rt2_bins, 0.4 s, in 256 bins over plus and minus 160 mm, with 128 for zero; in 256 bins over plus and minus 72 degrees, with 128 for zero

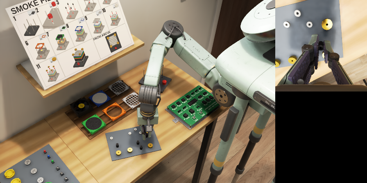R 369 327 48, 0 0 -100, -58 -81 0, 9. Base. Camera -254 884 1164, 54 -44 -71, -62 -78 1

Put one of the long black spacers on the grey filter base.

0 152 94 161 128 128 128 242 128 128 128
